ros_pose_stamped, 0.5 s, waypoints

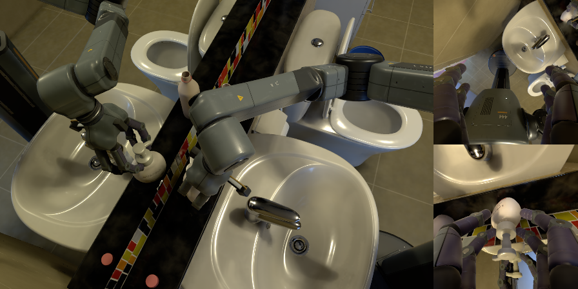R 599 -459 117, 17 -23 -96, 83 56 1, 56, tips 22 -38 176, 22 38 176, -22 29 178, -22 -29 178. L 365 -50 523, 0 0 -100, 0 -100 0, 151, tips 22 88 176, 22 -88 176, -22 -88 176, -22 88 176. Camera 647 -156 856, -14 -46 -88, -93 37 -4
right_pose: {position: {x: 0.5992, y: -0.4588, z: 0.1170}, orientation: {x: 0.465, y: 0.873, z: -0.062, w: 0.129}}
right_gripper: {position: 0.0559}
right_thumb: {thumb_x: 0.0220, thumb_y: -0.0376, thumb_z: 0.1764}
right_index: {index_x: 0.0221, index_y: 0.0375, index_z: 0.1763}
right_middle: {middle_x: -0.0221, middle_y: 0.0294, middle_z: 0.1784}
right_ring: {ring_x: -0.0221, ring_y: -0.0286, ring_z: 0.1779}
left_pose: {position: {x: 0.3652, y: -0.0502, z: 0.5234}, orientation: {x: 1.000, y: 0.000, z: 0.001, w: 0.000}}
left_gripper: {position: 0.1513}
left_thumb: {thumb_x: 0.0221, thumb_y: 0.0876, thumb_z: 0.1759}
left_index: {index_x: 0.0221, index_y: -0.0876, index_z: 0.1759}
left_middle: {middle_x: -0.0221, middle_y: -0.0876, middle_z: 0.1759}
left_ring: {ring_x: -0.0221, ring_y: 0.0877, ring_z: 0.1759}

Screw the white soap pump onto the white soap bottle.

right_pose: {position: {x: 0.6048, y: -0.4561, z: 0.1107}, orientation: {x: 0.587, y: 0.797, z: -0.082, w: 0.114}}
right_gripper: {position: 0.0555}
right_thumb: {thumb_x: 0.0220, thumb_y: -0.0374, thumb_z: 0.1764}
right_index: {index_x: 0.0221, index_y: 0.0372, index_z: 0.1763}
right_middle: {middle_x: -0.0221, middle_y: 0.0185, middle_z: 0.1775}
right_ring: {ring_x: -0.0221, ring_y: -0.0197, ring_z: 0.1765}
left_pose: {position: {x: 0.3667, y: -0.0517, z: 0.5228}, orientation: {x: 1.000, y: 0.000, z: 0.000, w: 0.000}}
